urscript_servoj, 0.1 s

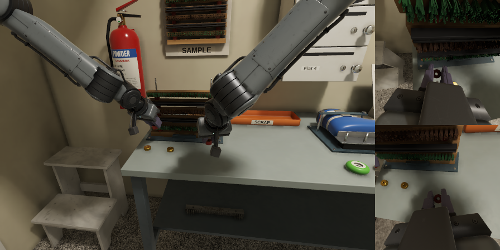R joints -27 25 -72 76 51 -7 30, 77 -121 83, 64 17 -75, 26 -97 0, 21. L joints -19 25 -72 81 47 -16 28, 162 93 94, 65 -17 -74, -25 -97 0, 21. Torso joints 692. Base. Camera -514 -140 402, 90 14 -41, 14 -99 -3
servoj([-0.4637, 0.4436, -1.2642, 1.3295, 0.8864, -0.1250, 0.5201]) # right
rq_move(199) # right
servoj([-0.3301, 0.4302, -1.2572, 1.4095, 0.8161, -0.2760, 0.4907]) # left
rq_move(198) # left
set_torso([0.692])
set_base([0.000, 0.000, 0.0000])

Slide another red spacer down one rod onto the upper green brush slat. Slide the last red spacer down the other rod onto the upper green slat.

servoj([-0.4651, 0.5445, -1.2687, 1.5844, 0.9136, -0.2454, 0.4078]) # right
rq_move(223) # right
servoj([-0.3798, 0.5238, -1.2825, 1.6645, 0.9180, -0.3596, 0.3610]) # left
rq_move(223) # left
set_base([0.000, 0.000, -0.0001])
